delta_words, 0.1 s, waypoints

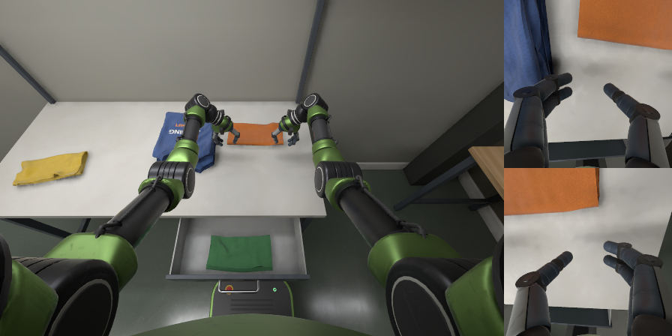R 148 747 623, -9 99 5, 100 9 1, 45, tips 0 -32 145, 12 31 146, -12 30 146. L -114 748 624, 9 99 5, 100 -9 -1, 46, tips 0 32 146, 12 -31 147, -12 -31 147. Base. Head 0 57. Camera 1663, 0 84 54, 100 0 0

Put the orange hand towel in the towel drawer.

R right 0 open 1t500500500i500501500m500500500 L right 0 close 1t500500500i500500500m500500500 B522499500 E498500
